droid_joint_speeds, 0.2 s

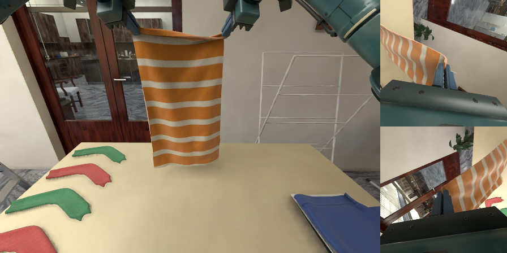R joints 118 13 -69 44 -107 75 -64, 683 -105 709, 80 22 -56, -57 0 -82, 3. L joints 123 21 -81 50 -96 71 -64, 677 156 713, 81 -21 -54, 56 1 83, 4. Torso joints 381. Base. Head 0 26. Camera 122 0 671, 90 0 -44, 0 -100 0

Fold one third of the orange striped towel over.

[0.00, -0.01, 0.00, -0.02, 0.00, -0.01, -0.01, 0.98, 0.00, -0.01, 0.00, -0.02, 0.00, 0.00, -0.01, 0.99, 0.000, 0.027, 0.159, 0.00, 0.00, 0.00]
